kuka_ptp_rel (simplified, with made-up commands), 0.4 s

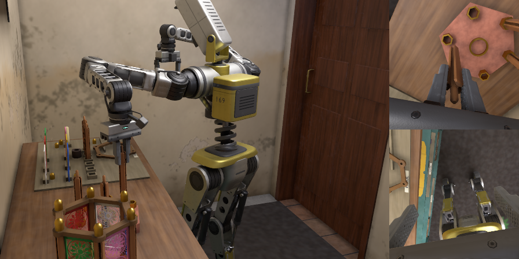R joints 113 13 -80 99 114 -101 89, 341 9 331, 0 0 -100, 0 -100 0, 110. L joints 115 59 69 107 78 86 10, -108 561 199, 0 -1 -100, 2 100 -1, 18. Torso joints 468. Base. Camera -1016 1147 633, 68 -67 -30, -69 -72 3

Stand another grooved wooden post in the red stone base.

R: PTP_REL {A1 -0.07, A2 0.05, A3 -0.04, A4 -0.09, A5 -0.05, A6 -0.01, A7 -0.15}
L: PTP_REL {A1 3.68, A2 15.57, A3 -7.58, A4 -13.84, A5 5.20, A6 4.97, A7 -3.04}
L: GRIP(0.2)
